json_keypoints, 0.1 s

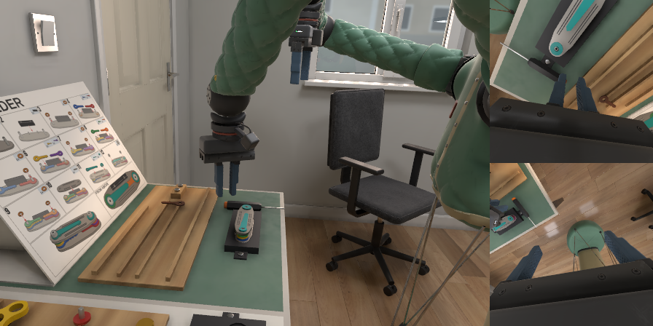R 537 84 1114, 0 0 -100, 0 -100 0, 110. L 631 328 882, 0 0 -100, 76 65 0, 20. Base. Camera 359 993 1190, 31 -89 -32, -94 -34 4
{"right": {"points": [537.0, 84.2, 1234.5, 536.9, 148.8, 1114.3, 536.8, 18.8, 1114.7]}, "left": {"points": [631.2, 327.8, 1001.9, 646.2, 340.9, 881.9, 616.1, 315.2, 881.9]}, "base": [0.0, 0.0, 0.000]}

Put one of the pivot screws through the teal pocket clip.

{"right": {"points": [537.9, 83.4, 1234.1, 537.6, 148.0, 1113.8, 537.6, 18.0, 1114.3]}, "left": {"points": [685.9, 316.4, 1002.9, 693.9, 334.4, 882.9, 677.2, 298.6, 882.9]}}
